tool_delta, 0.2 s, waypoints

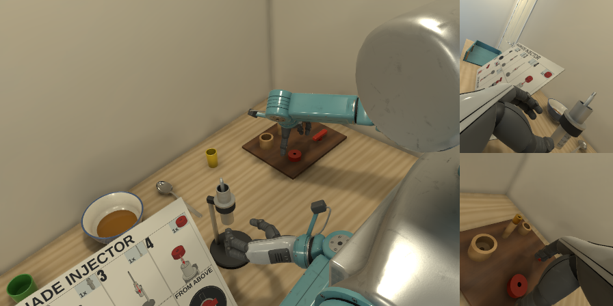R 118 782 949, -1 100 0, 60 0 80, 96, tips 21 -11 124, 23 102 126, 6 107 125. L -40 697 562, -49 31 82, 86 0 51, 44, tips 15 -17 124, 24 -76 126, 6 -76 125. Base. Camera 857, -6 65 76, 100 10 0

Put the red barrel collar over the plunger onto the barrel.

R500500531500499499473t495519501i500488499m500481500 L504498536500500500501t500500500i500500500m500499500 B500500500
